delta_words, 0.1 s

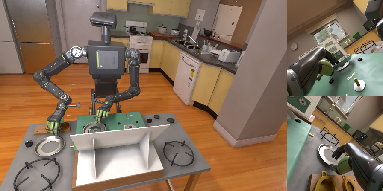R -463 753 749, -2 90 -43, -7 -43 -90, 22, tips 15 28 124, 24 65 126, 6 66 125, -10 40 66, -21 39 59. L -219 700 815, -7 61 -79, 4 79 61, 0, tips 14 -44 122, 23 -54 125, 6 -54 125, -10 -43 56, -22 -41 51. Camera 799, 5 50 87, 99 -11 0

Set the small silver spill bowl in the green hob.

R right 0 open 1t500500500i500500500m500499500r500500500l500500500 L down 10 tipaway 0t508471484i496520490m499522485r500500500l500500500
